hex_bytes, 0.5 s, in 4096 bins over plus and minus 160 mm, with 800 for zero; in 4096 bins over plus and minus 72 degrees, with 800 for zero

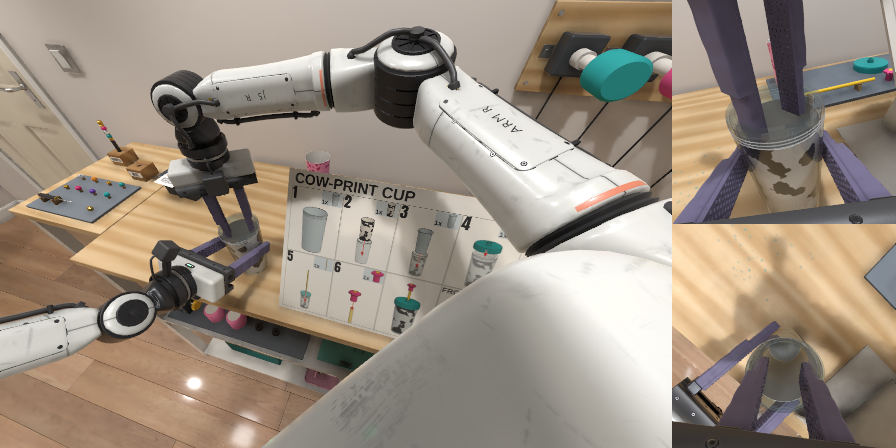R -209 376 354, 0 100 0, 94 0 34, 37. L -204 431 361, 37 37 85, 92 0 -40, 78. Base. Head -35 46. Camera 1350, 0 72 70, 100 0 0

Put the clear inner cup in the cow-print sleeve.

800800800800800800CAA800800800800800800926800800800800800
